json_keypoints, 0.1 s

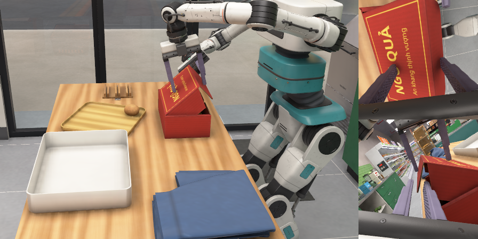R 420 -4 143, 15 99 0, 74 -12 -67, 23. L 495 106 151, -24 4 -97, -96 15 24, 98. Base. Camera 957 1524 691, -26 -87 -41, -96 28 3
{"right": {"points": [401.5, -122.8, 143.5, 404.2, -1.8, 157.7, 435.8, -6.7, 129.1]}, "left": {"points": [523.7, 101.8, 267.1, 438.6, 114.9, 164.8, 551.7, 97.1, 136.4]}, "base": [0.0, 0.0, 0.000]}

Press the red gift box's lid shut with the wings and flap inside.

{"right": {"points": [396.1, -150.5, 148.3, 392.0, -28.4, 169.2, 437.3, -35.4, 127.6]}, "left": {"points": [523.7, 101.7, 264.2, 444.4, 113.9, 160.4, 546.0, 98.0, 135.0]}, "base": [0.0, 0.1, 0.000]}
